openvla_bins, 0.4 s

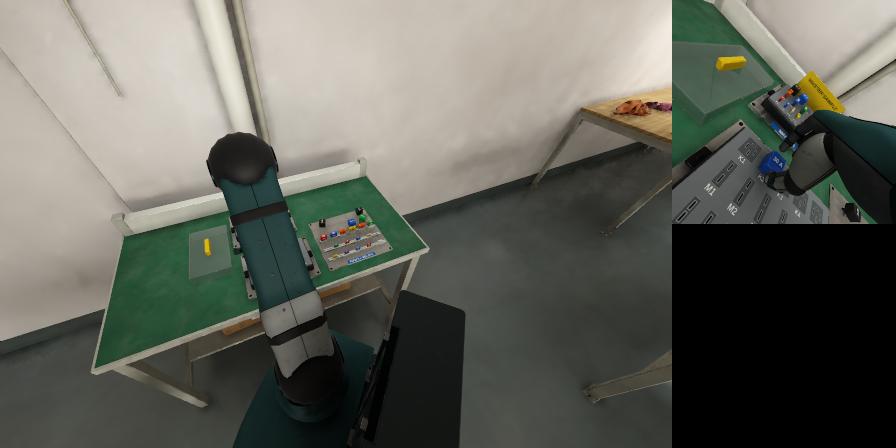R -273 89 932, 2 69 73, -45 -64 62, 22, tips 15 22 124, 16 73 125, 6 44 74. Base. Head -68 46. Camera 1618, 0 -69 -72

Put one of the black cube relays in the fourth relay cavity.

137 116 126 128 132 134 56 128 128 128 128 128 128 128 128 129 128 128 128 128 128
